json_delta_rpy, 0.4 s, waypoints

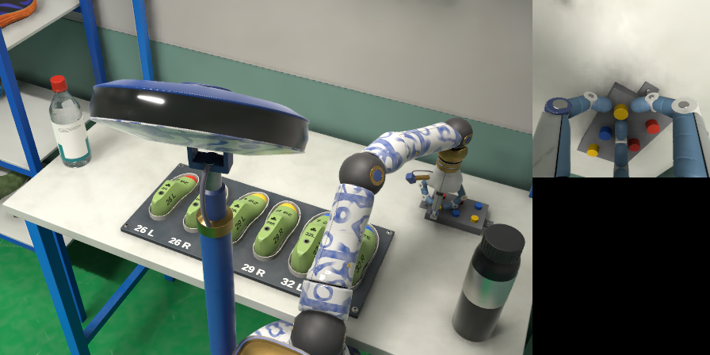R 620 -121 23, -1 0 -100, 100 0 -1, 30, tips 0 -23 133, 20 12 132, -20 11 132. Base. Camera -655 -212 1156, 69 32 -65, 42 -91 1

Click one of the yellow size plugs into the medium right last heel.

{"arm": {"position": {"x": 0.2, "y": 0.0, "z": 1.5}, "rotation": {"roll": 0.2, "pitch": -0.5, "yaw": 0.0}, "grip": 0.13, "thumb": {"thumb_x": 0.0, "thumb_y": 6.5, "thumb_z": 0.0}, "index": {"index_x": -5.4, "index_y": -3.9, "index_z": 0.1}, "middle": {"middle_x": 5.4, "middle_y": -2.7, "middle_z": 0.1}}}
